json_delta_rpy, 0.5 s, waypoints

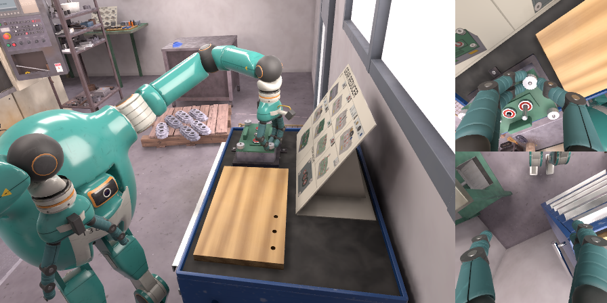R 367 -149 1074, 0 0 -100, 0 100 0, 126, tips 0 -75 146, 12 74 147, -12 74 147. L 420 442 1040, 0 0 -100, -16 -99 0, 14, tips 0 17 145, 12 -14 147, -12 -15 146. Base. Camera 842 -281 1534, -54 66 -52, 80 59 -8

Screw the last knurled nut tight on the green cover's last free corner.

{"right": {"position": {"x": -0.2, "y": -0.2, "z": -0.3}, "index": {"index_x": 0.0, "index_y": -0.1, "index_z": 0.0}}, "left": {"position": {"x": -2.7, "y": 1.8, "z": 0.9}, "rotation": {"roll": 0.1, "pitch": 0.0, "yaw": -63.4}, "grip": 0.00, "thumb": {"thumb_x": 0.0, "thumb_y": -17.4, "thumb_z": -7.7}, "index": {"index_x": 0.0, "index_y": 13.0, "index_z": -5.0}, "middle": {"middle_x": 0.0, "middle_y": 13.2, "middle_z": -5.1}}}
